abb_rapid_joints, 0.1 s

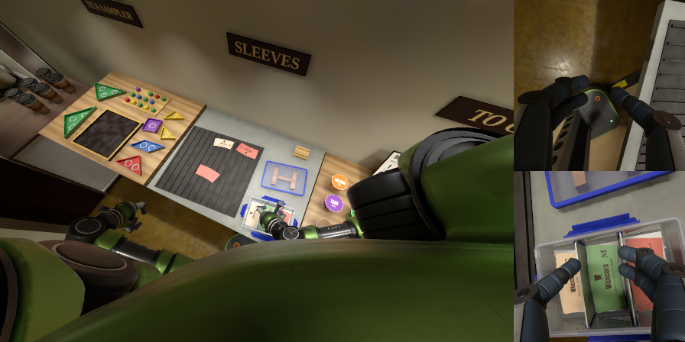R joints -87 -46 131 -52 -62 -141, 229 -111 85, 46 -19 -87, -56 -82 -13, 43, tips 0 -31 145, 12 30 146, -12 30 146. L joints 54 -16 133 41 -101 101, 311 419 153, 11 15 -98, 82 -57 1, 25, tips 0 22 146, 12 -20 147, -12 -21 147. Torso joints 743. Base. Camera 89 -14 866, 40 -9 -91, -23 -97 0
T_ROB_R: MoveAbsJ [-86.9,-46.0,131.0,-52.1,-61.9,-141.4], vmax, fine, tool0;
T_ROB_R: g_MoveTo 43.4;
T_ROB_R: Set_thumb [0.0,-30.7,145.2];
T_ROB_R: Set_index [11.5,29.8,146.2];
T_ROB_R: Set_middle [-11.5,29.8,146.3];
T_ROB_L: MoveAbsJ [54.5,-16.5,132.6,41.3,-101.3,100.9], vmax, fine, tool0;
T_ROB_L: g_MoveTo 25.0;
T_ROB_L: Set_thumb [0.0,21.8,145.7];
T_ROB_L: Set_index [11.5,-20.1,146.8];
T_ROB_L: Set_middle [-11.5,-20.6,146.8];
Set_torso [743.1];
Set_base [0.0,0.0,0.0];

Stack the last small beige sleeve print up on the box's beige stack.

T_ROB_R: MoveAbsJ [-81.5,-42.8,132.9,-51.8,-64.9,-143.4], vmax, fine, tool0;
T_ROB_R: g_MoveTo 43.0;
T_ROB_R: Set_thumb [0.0,-30.7,146.2];
T_ROB_R: Set_index [11.5,29.4,146.1];
T_ROB_R: Set_middle [-11.5,30.1,146.3];
T_ROB_L: MoveAbsJ [54.5,-16.4,132.6,41.3,-101.3,100.9], vmax, fine, tool0;
T_ROB_L: g_MoveTo 25.5;
T_ROB_L: Set_thumb [0.0,22.0,145.8];
T_ROB_L: Set_index [11.5,-20.4,146.9];
T_ROB_L: Set_middle [-11.5,-20.9,146.9];
